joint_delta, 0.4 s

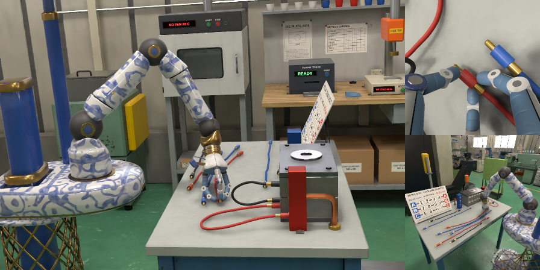R joints -20 42 -9 114 -49 37 -46, 493 -47 859, 9 -54 -84, -18 82 -55, 23, tips 0 -28 146, 12 8 145, -13 9 144. Torso joints 558. Base. Camera 542 -1727 1525, -5 97 -26, 100 4 -6

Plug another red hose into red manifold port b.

R369582435472439597641478t500510498i493494497m507495497 B500500500
